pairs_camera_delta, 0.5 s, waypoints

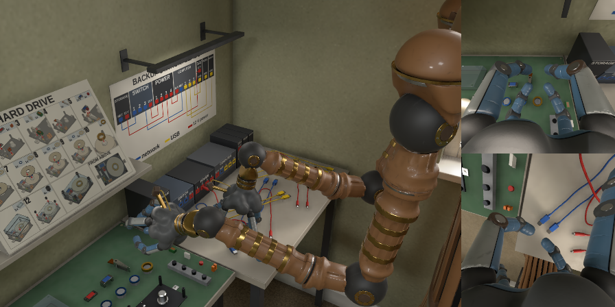R 15 260 1442, -17 90 40, 86 -6 50, 25, tips 0 -22 163, 144 0 160, 0 23 163, -145 0 159. L -268 221 1333, -76 16 63, 10 -93 35, 43, tips 0 31 179, 31 0 179, 0 -31 179, -31 0 179. Base. Camera 1011, 0 -87 -49

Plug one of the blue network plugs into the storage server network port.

R: position x=+1 y=-1 z=+2 rotation rx=-0.3 ry=-0.1 rz=+0.1 thumb thumb_x=+0 thumb_y=+0 thumb_z=+0 index index_x=+3 index_y=+0 index_z=-3 middle middle_x=+0 middle_y=+0 middle_z=+0 ring ring_x=-2 ring_y=+0 ring_z=-2 | L: position x=+1 y=-2 z=+2 rotation rx=-0.2 ry=-0.1 rz=+0.0 grip=-1 thumb thumb_x=+0 thumb_y=-1 thumb_z=+0 index index_x=+0 index_y=+0 index_z=+0 middle middle_x=+0 middle_y=+0 middle_z=+0 ring ring_x=+1 ring_y=+0 ring_z=+0 | base forward=+0 left=-3 turn_left=+0.0
